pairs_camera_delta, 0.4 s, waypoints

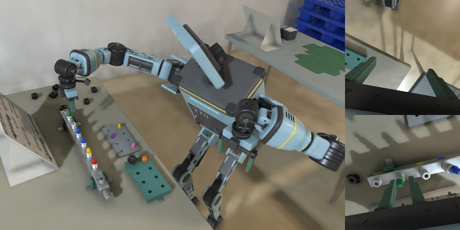R -477 -35 1390, -7 80 60, 52 54 -66, 27. L 218 158 1044, -7 80 60, 73 45 -51, 110. Base. Camera 994, 8 -79 -60

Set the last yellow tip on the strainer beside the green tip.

R: position x=+24 y=+0 z=+1 rotation rx=+0.1 ry=+0.0 rz=-0.1 | L: position x=+0 y=+0 z=+0
